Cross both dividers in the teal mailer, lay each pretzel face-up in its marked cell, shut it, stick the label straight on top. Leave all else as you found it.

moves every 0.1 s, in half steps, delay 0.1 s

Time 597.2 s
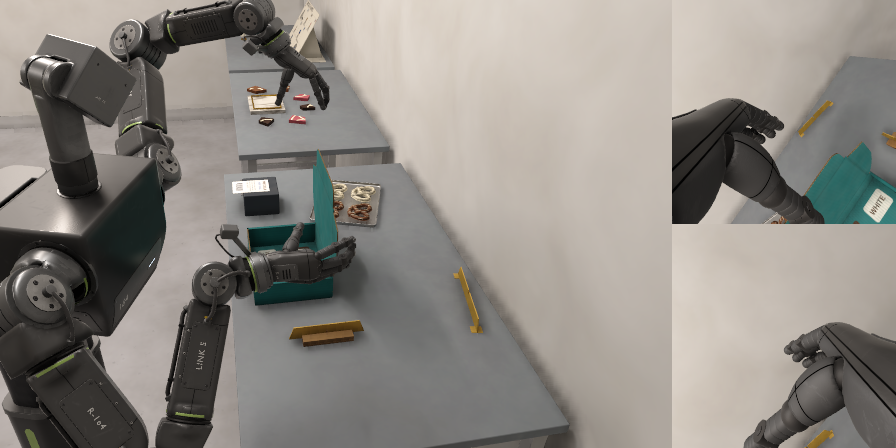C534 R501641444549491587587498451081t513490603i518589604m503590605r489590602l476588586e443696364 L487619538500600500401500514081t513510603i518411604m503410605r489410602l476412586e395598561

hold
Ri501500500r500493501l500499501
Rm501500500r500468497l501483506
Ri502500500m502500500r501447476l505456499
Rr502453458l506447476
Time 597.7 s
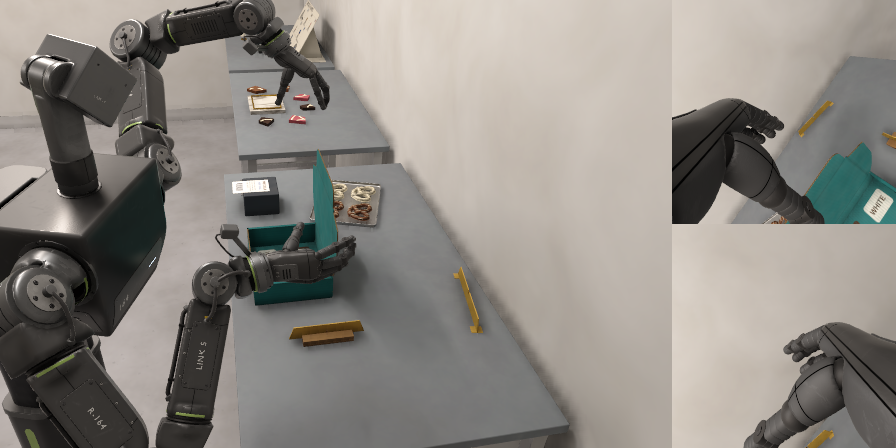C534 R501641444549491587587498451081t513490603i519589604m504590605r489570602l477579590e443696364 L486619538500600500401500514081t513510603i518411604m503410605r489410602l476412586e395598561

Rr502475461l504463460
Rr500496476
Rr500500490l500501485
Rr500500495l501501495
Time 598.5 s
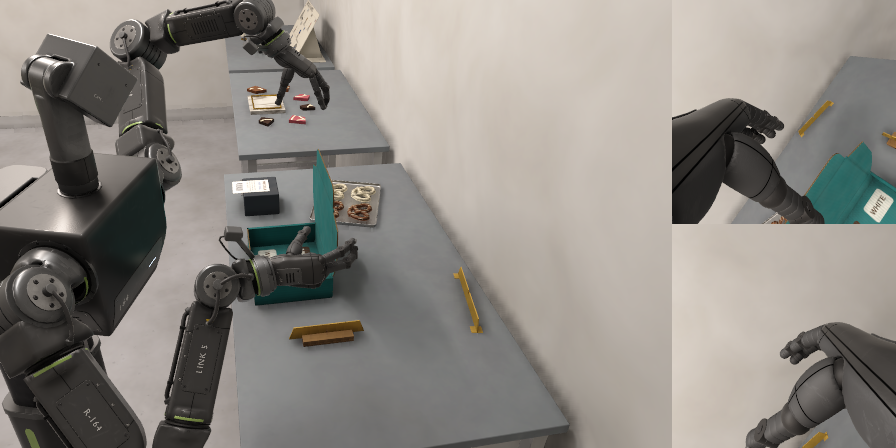C534 R504642439550495586586499450071t513497604i520578606m505582605r492534556l482533550e443695361 L486619538500600500401500514081t513510603i518411604m503410605r489410602l476412586e395598561

R554508362477512525500t500512500i500489500m500488500e464418391
R547510359477512525500t500512500i500489500m500488500e455418399
R539512357476514526500t500513500i500489500m500488500e445418407
R531514355476514526500t500511500i500489500m500488500e437422416
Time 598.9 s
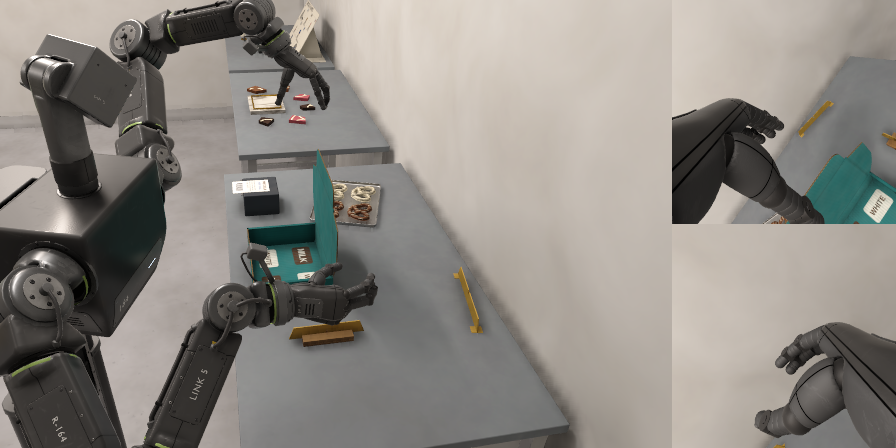C534 R514645417555512583583504444043t513511605i520565606m505568605r492534556l482533550e437682344 L487619538500600500401500514081t513510603i518411604m503410605r489410602l476412586e395598561

R524516354476514526500t500510500i500494500m500492500e434424427
R518518353476514523500t500503500i500495500m500495500e434428439
R515518352476514523500t500503500m500497500
R514518353477514520500t500503499i500496499m500497499
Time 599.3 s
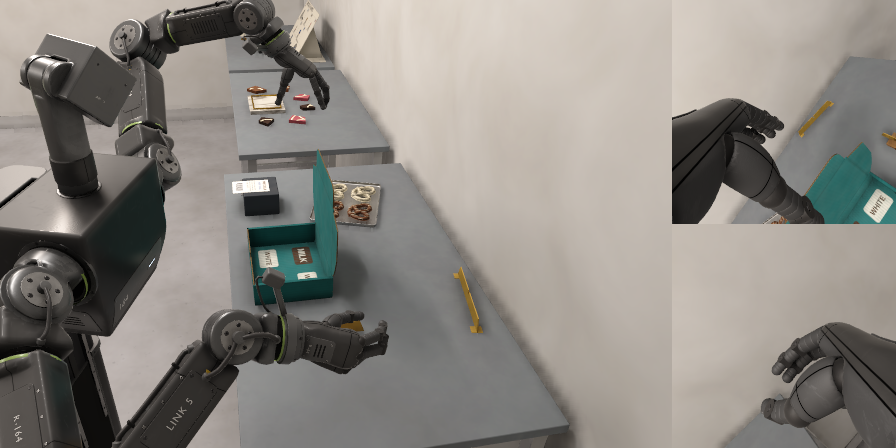C534 R518648394558531576578508438024t513520605i520556606m505558605r492534556l482533550e427670331 L486619538500600500401500514081t513510603i518411604m503410605r489410602l476412586e395598561

R514518353477514520500t501514496i499493497m500493497r500500498l500500498
R513518356478512518500t500501500i500499500m500499500r500500499l501500500
R516520354480512517500t501508498i500497499m500496499r500500499l500500499
R522520355481512516500t499495502i501504502m500503502r500500501l500500501
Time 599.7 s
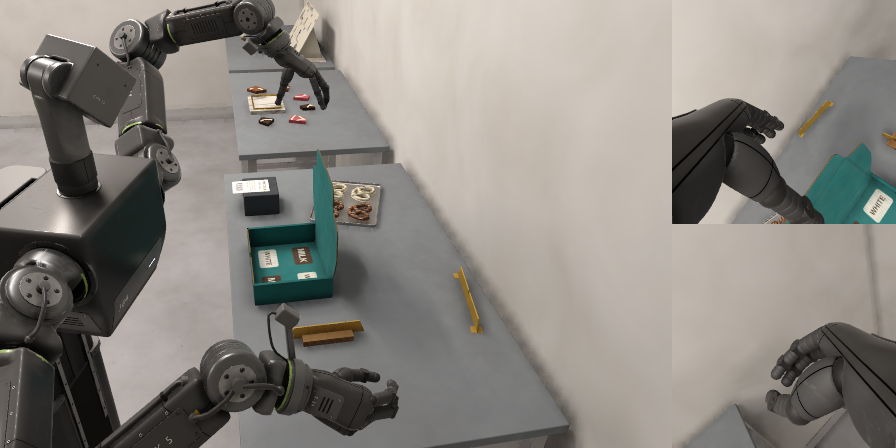C534 R521652370558546567572508431013t513527603i519552604m505553604r492534555l482533549e418662325 L486619538500600500401500514081t513510603i518411604m503410605r489410602l476412586e395598561

R520516379484510512500i500503501m500502501
R511510424
hold
R499500491
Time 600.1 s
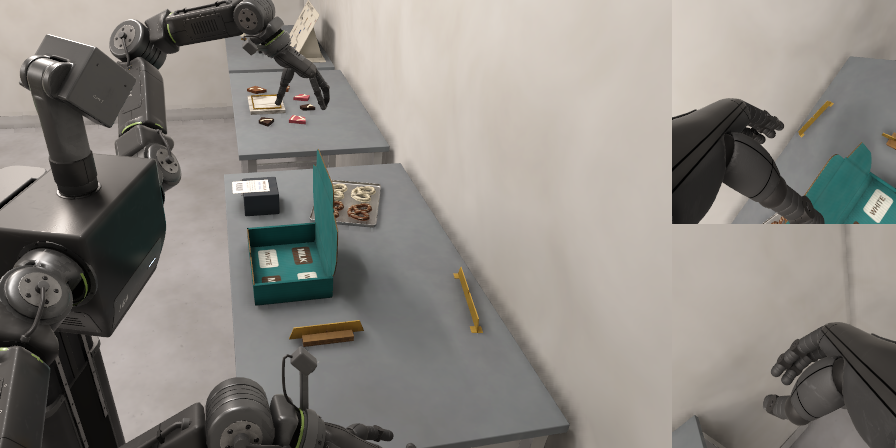C534 R524655351558555560569507428019t512524604i520555606m505555605r492534555l482533550e414658323 L487619537500600500401500514081t513510603i518411604m503410605r489410602l476412586e395598561

Rt500499500
hold
hold
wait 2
R497498502
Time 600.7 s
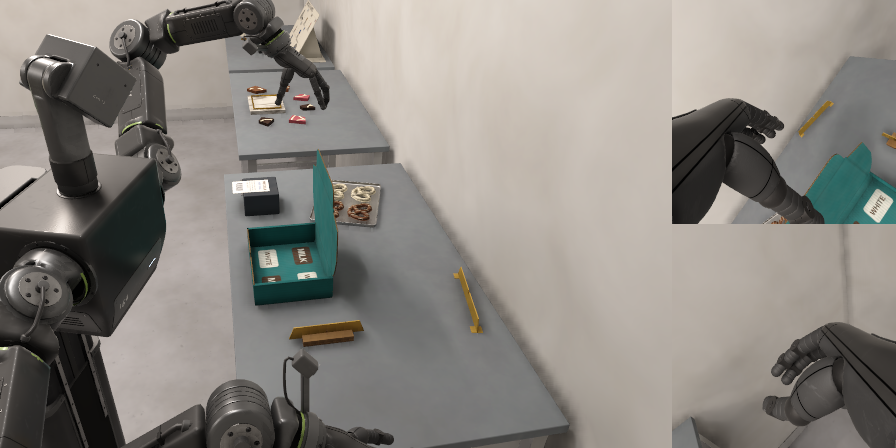C534 R524655351558555559568506427020t512523604i520555606m505555605r492534555l482533550e414658323 L486619538500600500401500514081t513510603i518411604m503410605r489410602l476412586e395598561

hold
hold
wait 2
R497498499 B501501505
B502504513
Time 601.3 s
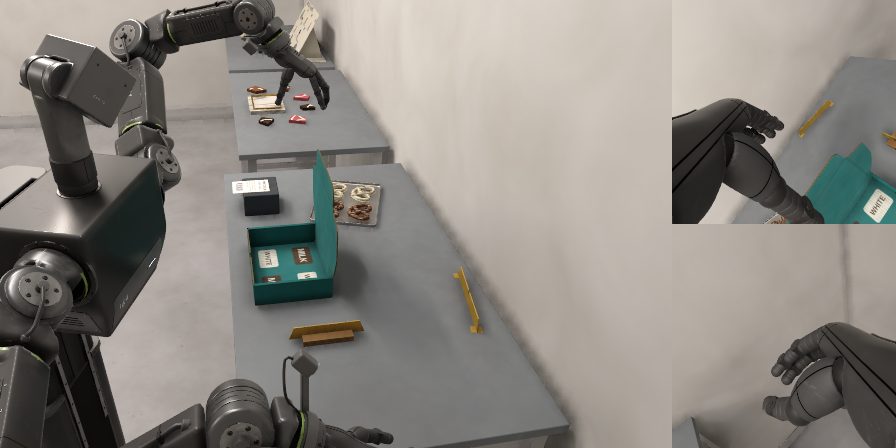C534 R524655351558555559568506427020t512523604i520555606m505555605r492534555l482533550e414658323 L486619538500600500401500514081t513510603i518411604m503410605r489410602l476412586e395598561

B503507524
B504509534
B505512543
B506514551
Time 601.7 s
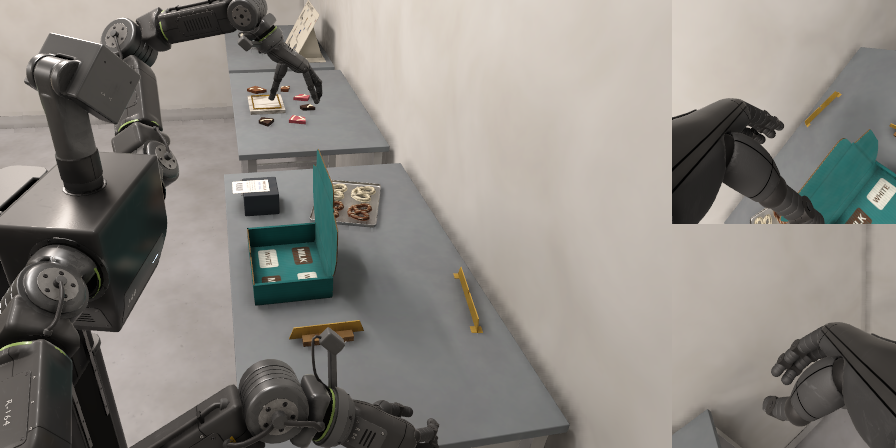C534 R533655364554555564574506433020t512523604i520555606m505555605r492534555l482533550e424658327 L481619547500600500400500506081t513510603i518411604m503410605r489410602l476412586e390598564

B506517559
B507518566
B508520572
B508522577
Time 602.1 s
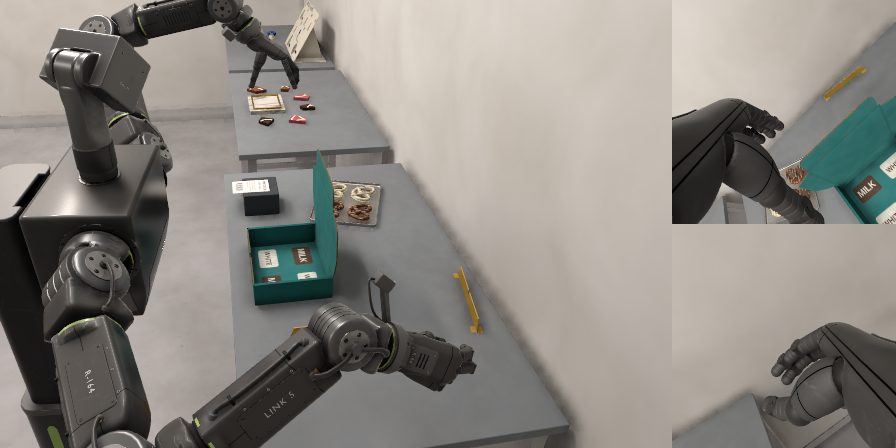C534 R550655398542555572584506447020t512523604i520555606m505555605r492534555l482533550e447658341 L466619569500600500401500488081t513510603i518411604m503410605r489410602l476412586e375598569

B508523581
B509523583
B509523585
B509524585
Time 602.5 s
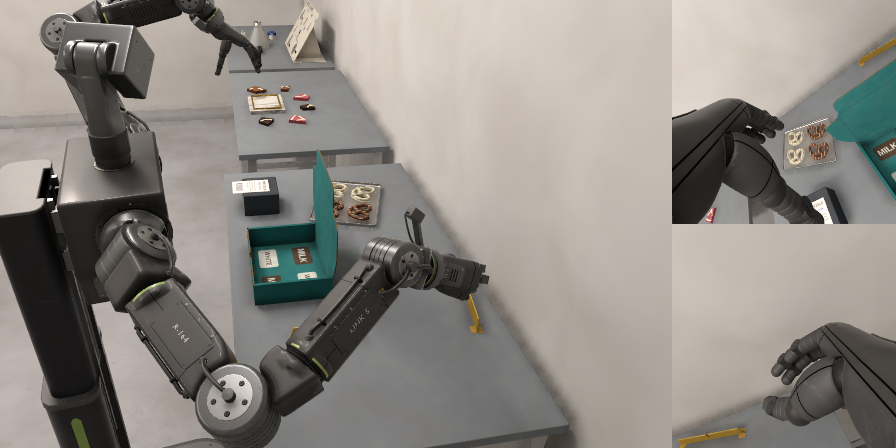C534 R562655447524555580594506468020t512523604i520555606m505555605r492534555l482533550e475658367 L441619594500600500406500466081t513510603i518411604m503410605r489410602l476412586e353598572

B509524583
B509523581
B508522577
B507520573
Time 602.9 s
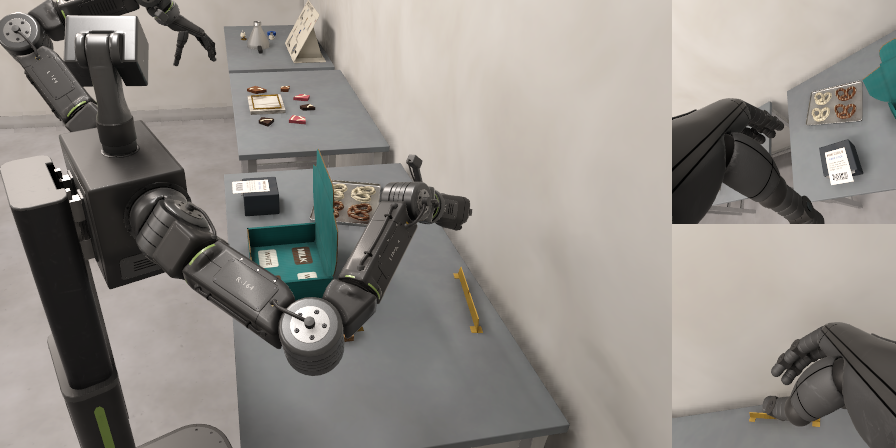C534 R563655498504555583599506491020t512523604i520555606m505555605r492534555l482533550e497658400 L410619612500600500417500444081t513510603i518411604m503410605r489410602l476412586e329598569

B507519567
R497498495500500500500 B507517560
B506514552
B505512544
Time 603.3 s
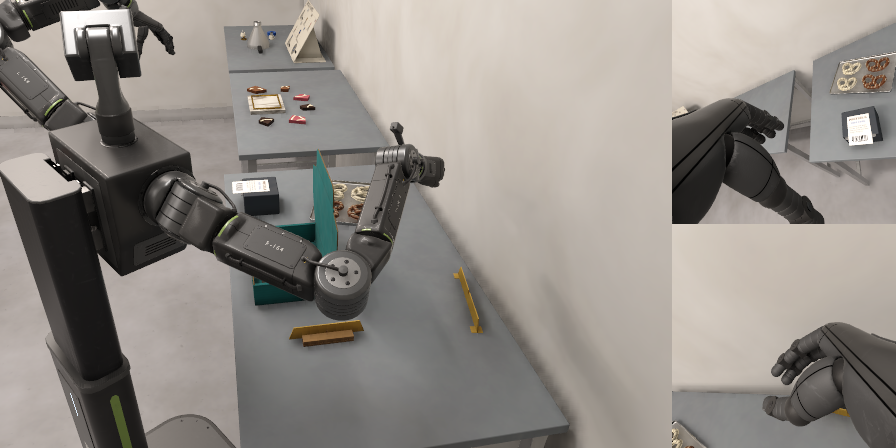C534 R554655537488555582599506510020t512523604i520555606m505555605r492534555l482533550e509658430 L383619621500600500429500430081t513510603i518411604m503410605r489410602l476412586e311598563

B504509535
B503507525
B502504515
hold
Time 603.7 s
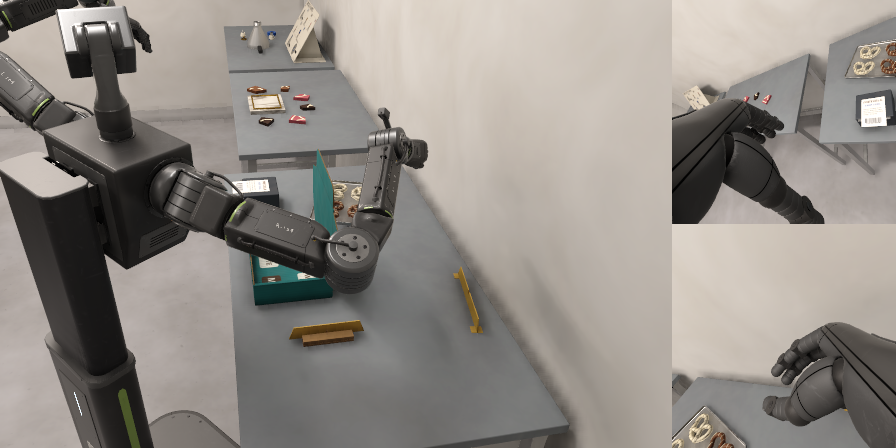C534 R547655556481556581598506519020t512523604i520555606m505555605r492534555l482533550e513658447 L369619623500600500436500423081t513510603i518411604m503410605r489410602l476412586e302598558

R501500497
hold
hold
hold
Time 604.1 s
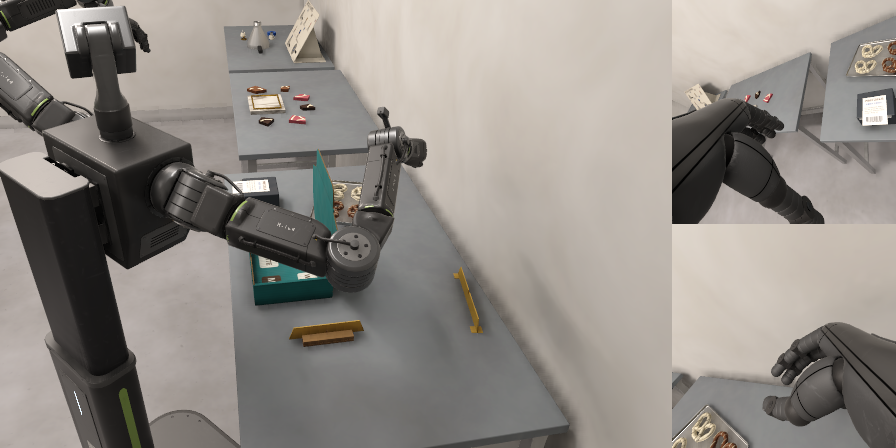C534 R547655557480555581598506520020t512523604i520555606m505555605r492534555l482533550e513658449 L369619623500600500436500423081t513510603i518411604m503410605r489410602l476412586e301598558

hold
R521530481495500499500
R546564459488500500500
R568592442484500500500
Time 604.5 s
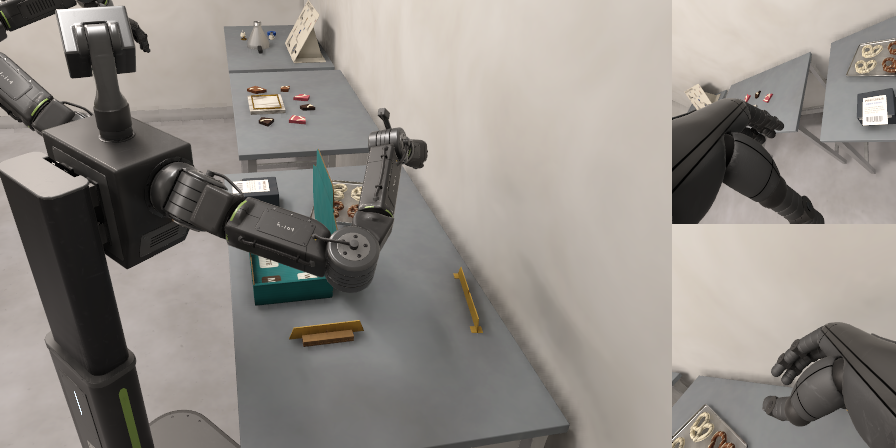C534 R549657556480557580598506520020t512523605i520555606m505555605r492534555l482533550e513658449 L369619623500600500436500423081t513510603i518411604m503410605r489410602l476412586e301598558

R575600435482502501500
R575602435481502499500
R572604437478504499500
R571606440477504497500
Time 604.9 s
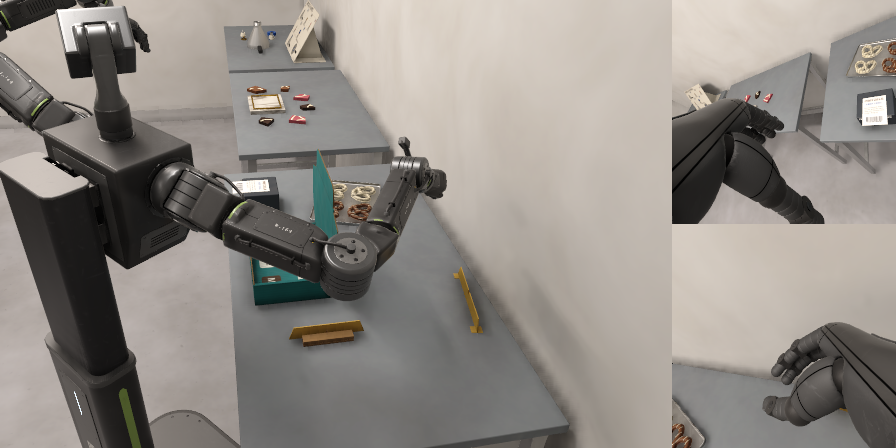C534 R561673546480564574598509519020t512523605i520555606m505555605r492534555l482533550e511658444 L369619623500600500436500423081t513510603i518411604m503410605r489410602l476412586e301598558

R571606442479506496500
R571608442479508496500
R569608443478510494500
R567610444477512493500
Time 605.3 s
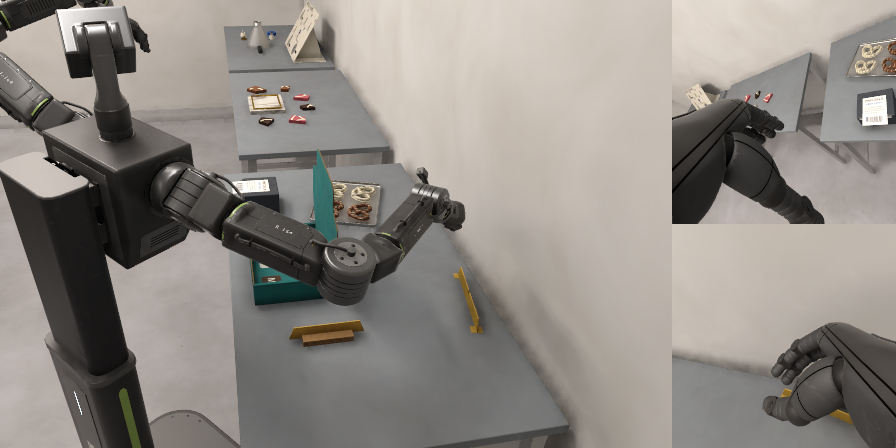C534 R573691537483572567599509515020t512523605i520555606m505555605r492534555l482533550e510660443 L369619623500600500436500423081t513510603i518411604m503410605r489410602l476412586e301598558

R566610447478514490500
R565612448478514490500
R565614448480514489500
R566614450480514489500
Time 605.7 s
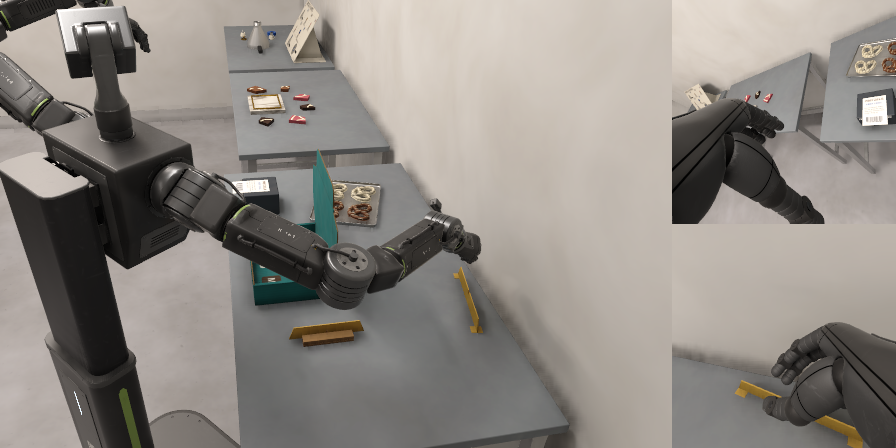C534 R584710528491581558600506507020t512523605i520555606m505555605r492534555l482533550e510666447 L369619623500600500436500423081t513510603i518411604m503410605r489410602l476412586e301598558

R561608453480512489500
R544578468485510490500
R524544481
R508514493
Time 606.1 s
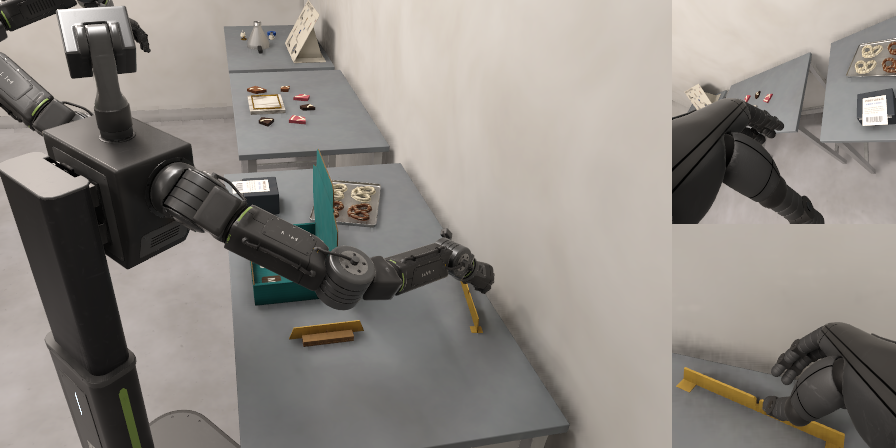C534 R594726521499586551600501501020t512523605i520555606m505555605r492534555l482533550e510673455 L369619623500600500436500423081t513510603i518411604m503410605r489410602l476412586e301598558

hold
hold
hold
hold
R499530510500498500500e501508522
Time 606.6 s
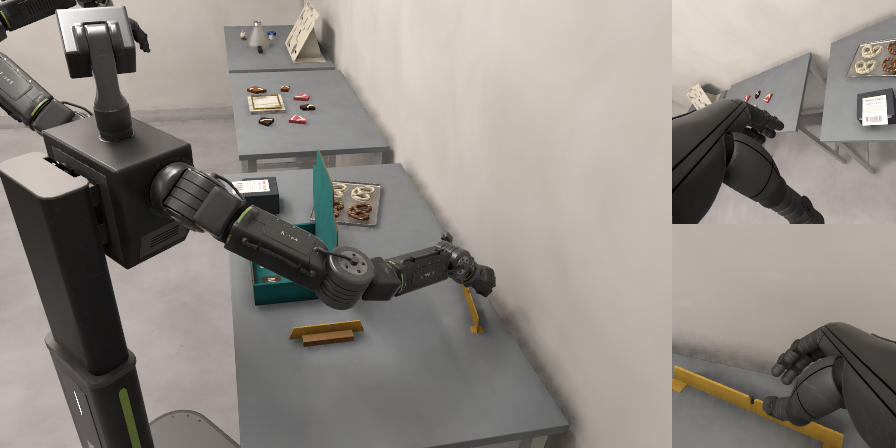C534 R594727520500587550600500500020t512523605i520555606m505555605r492534555l482533550e510674456 L369619623500600500436500423081t513510603i518411604m503410605r489410602l476412586e301598558

R498560517
R497578518
R497574511
R498548504
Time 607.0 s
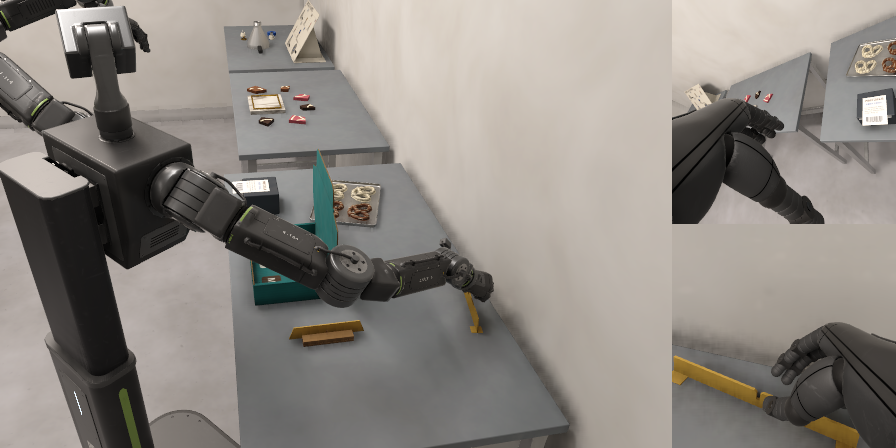C534 R594734522499587550600500501020t512523605i520555606m505555605r492534555l482533550e510676461 L369619623500600500436500423081t513510603i518411604m503410605r489410602l476412586e301598558

R498524501
hold
hold
hold
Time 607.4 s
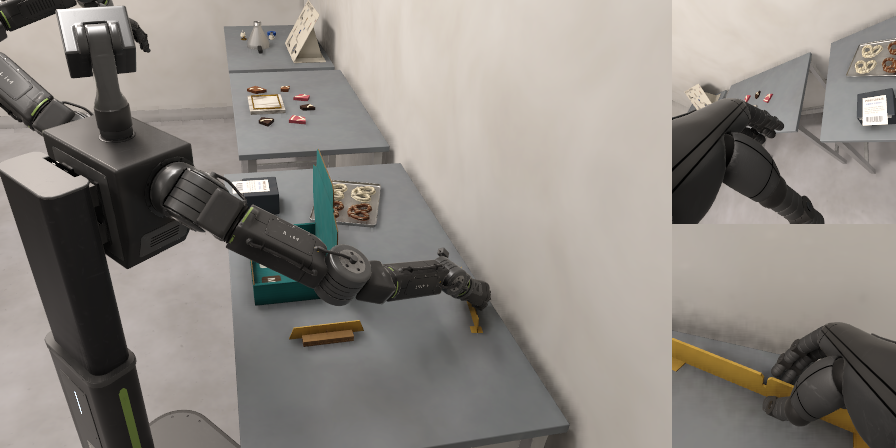C534 R594740523500587550600500501020t512523605i520555606m505555605r492534555l482533550e509679465 L369619623500600500436500423081t513510603i518411604m503410605r489410602l476412586e301598558

R499502498
hold
hold
Rt500505500i500494500m500495500
hold
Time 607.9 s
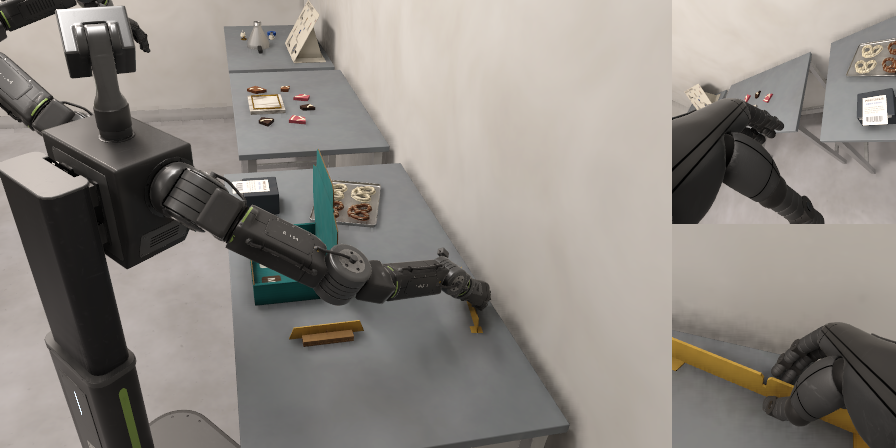C534 R594740523500587550600500501020t512523605i520555606m505555605r492533555l482533550e509679465 L369619623500600500436500423081t513510603i518411604m503410605r489410602l476412586e301598558

Rt500505500i500494500m500495500
Rt500505500i500493500m500495500
Rt500505500i500494500m500495500
Rt500505500i500493499m500495500
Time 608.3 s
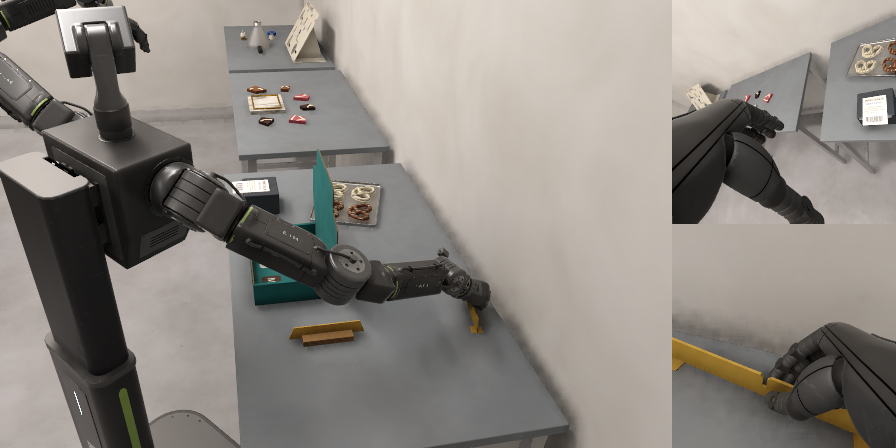C534 R594740523500587550600500501008t512528605i520549606m505550605r492533555l482533550e509679465 L369619623500600500436500423081t513510603i518411604m503410605r489410602l476412586e301598558

Rt500505500m500494500
Ri500498500
Rt501506497i499496498m500498498
Rt501512495i498492497m500496496r500501498l500500498
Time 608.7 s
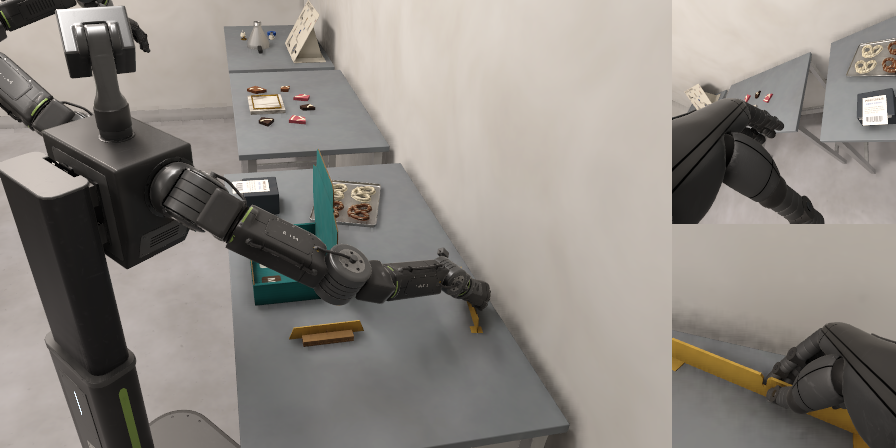C534 R594740523500587550600500501000t512532605i520544606m505544606r492533555l482533550e509679465 L369619623500600500436500423081t513510603i518411604m503410605r489410602l476412586e301598558

Rt502517492i497490495m499494495r500500498l501500498
Rt502516493i498491496r500500498
R497488499r500500498l501501498
R497468499t502516494m500495498r500500498l501500498
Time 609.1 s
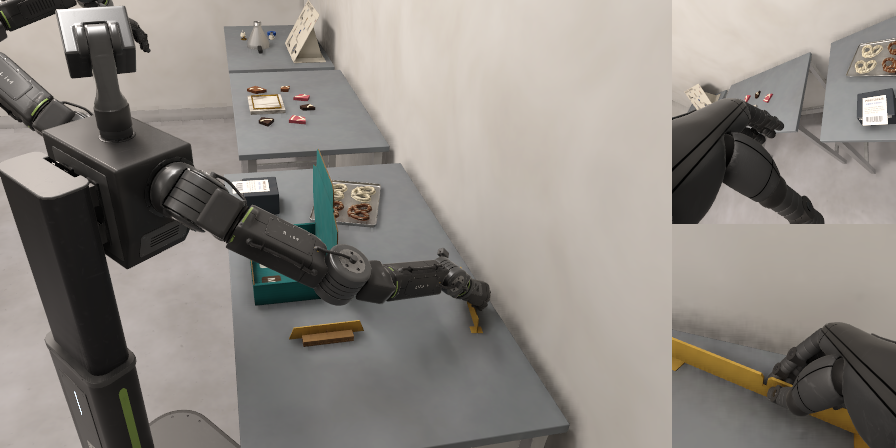C534 R594740523500587550600500501000t513533604i520543605m505544604r492534553l482533548e509679465 L369619623500600500436500423081t513510603i518411604m503410605r489410602l476412586e301598558

R499438498t502514495i497493497m500496498r500500498
R499410498t501511496i497494498m500497499r500500498l500500498
R497412499m500496498r500500498l500500498
R497438499500498500500t502512496m500495498r500500498
